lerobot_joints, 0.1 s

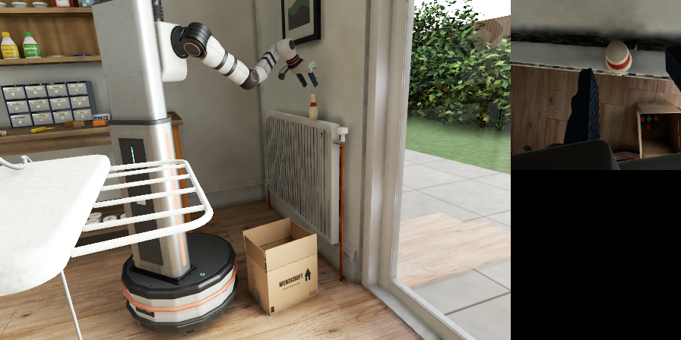R joints 46 22 77 8 -90 16, 592 -407 948, 52 -24 -82, -42 -91 0, 59. Torso joints 721. Camera -957 -926 990, 85 45 -28, 45 -89 -6
{"j1.pos": 45.8, "j2.pos": 22.2, "j3.pos": 76.7, "j4.pos": 7.5, "j5.pos": -89.5, "j6.pos": 15.9, "grip.pos": 62, "t1.pos": 721.5}

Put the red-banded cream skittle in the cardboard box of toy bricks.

{"j1.pos": 47.0, "j2.pos": 22.2, "j3.pos": 76.9, "j4.pos": 7.5, "j5.pos": -91.0, "j6.pos": 15.6, "grip.pos": 62, "t1.pos": 696.7}
